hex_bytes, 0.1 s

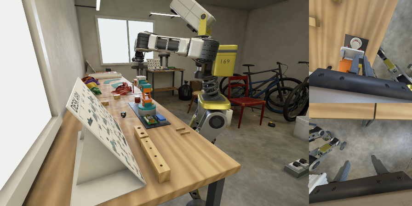R 85 85 1338, 0 100 0, -59 0 81, 64. L -108 163 1051, 0 100 0, 92 0 38, 11. Base. Camera 352, 0 32 95, 100 1 0

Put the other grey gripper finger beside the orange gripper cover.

8008008008008008006C07FF800829800800800FFF800800800
